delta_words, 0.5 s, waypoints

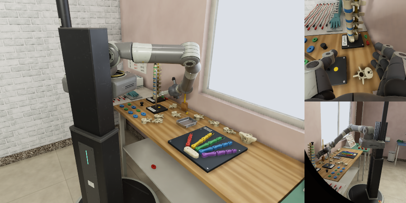R 127 529 1493, -39 48 79, 90 4 42, 108, tips 0 -66 176, 30 64 178, 0 64 178, -30 64 178. Base. Camera 644, 0 37 93, 100 0 0

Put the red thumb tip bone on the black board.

R left 24 down 26 away 81 tipaway 1 ccw 1 tipright 2 open 15t500491500i500509500m500509500r500508500 B500500500
